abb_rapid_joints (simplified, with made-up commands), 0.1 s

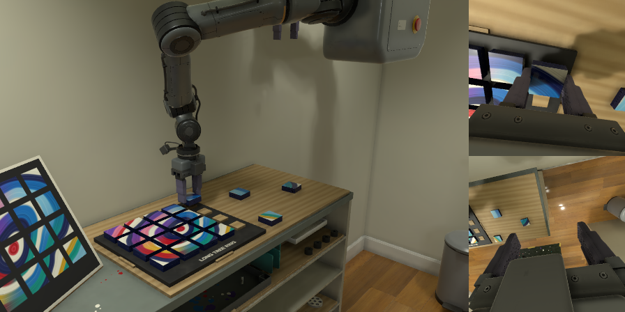R joints 138 33 -116 119 -73 35 172, 407 -157 508, 0 0 -100, 0 -100 0, 94. L joints 73 59 -122 99 -45 -14 -54, 361 371 59, 0 0 -100, 0 -100 0, 49. Torso joints 737. Base. Camera -545 1195 577, 63 -71 -31, -75 -66 1
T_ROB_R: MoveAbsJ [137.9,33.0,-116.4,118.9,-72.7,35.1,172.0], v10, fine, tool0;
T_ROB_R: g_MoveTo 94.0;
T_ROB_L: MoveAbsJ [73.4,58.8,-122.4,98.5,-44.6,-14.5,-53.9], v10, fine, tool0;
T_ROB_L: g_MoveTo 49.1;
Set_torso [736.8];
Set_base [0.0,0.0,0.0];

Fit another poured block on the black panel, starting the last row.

T_ROB_L: MoveAbsJ [71.6,57.7,-122.4,96.5,-42.7,-14.5,-54.6], v100, fine, tool0;
T_ROB_L: g_MoveTo 40.1;
Set_base [0.0,0.1,0.0];
